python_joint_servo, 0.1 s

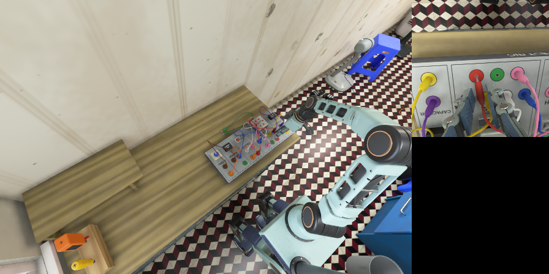R joints 45 17 7 115 12 45 -62, 401 -238 84, 16 10 -98, -25 97 6, 22. Torso joints 310. Base. Camera 248 396 952, 36 -30 -88, -58 -81 4
arm.servo_j([0.789, 0.302, 0.115, 2.008, 0.216, 0.782, -1.080])
arm.gripper.move(0.022)
torso.move(0.310)
base.move(0.000, 0.000, 0.000)

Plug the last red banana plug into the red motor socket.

arm.gripper.move(0.000)
